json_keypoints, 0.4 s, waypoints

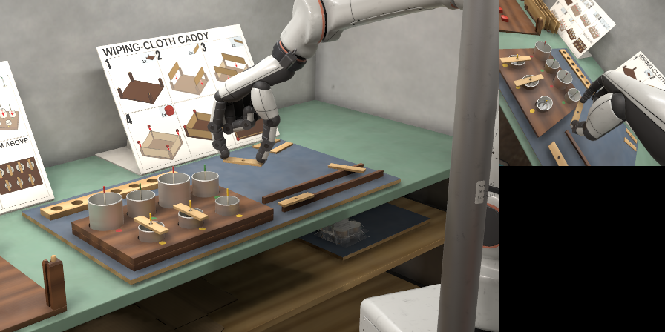R 458 294 922, -1 0 -100, 67 74 0, 32, tips 21 33 176, 22 109 178, 9 63 92, -14 60 82, -31 59 74. Base. Camera -908 773 1413, 89 -32 -34, -34 -94 -1
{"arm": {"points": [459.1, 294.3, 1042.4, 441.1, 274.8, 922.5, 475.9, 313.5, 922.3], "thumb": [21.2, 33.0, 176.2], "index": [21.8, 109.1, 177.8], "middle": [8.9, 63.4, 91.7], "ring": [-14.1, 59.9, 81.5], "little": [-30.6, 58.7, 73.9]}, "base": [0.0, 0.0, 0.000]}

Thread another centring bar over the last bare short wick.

{"arm": {"points": [426.9, 318.3, 1052.9, 410.3, 308.2, 933.1, 441.7, 327.2, 932.7], "thumb": [21.5, 36.7, 175.7], "index": [21.4, 104.8, 177.9], "middle": [8.9, 63.0, 91.6], "ring": [-14.2, 60.2, 81.1], "little": [-29.9, 58.3, 74.3]}, "base": [0.1, 0.0, 0.000]}
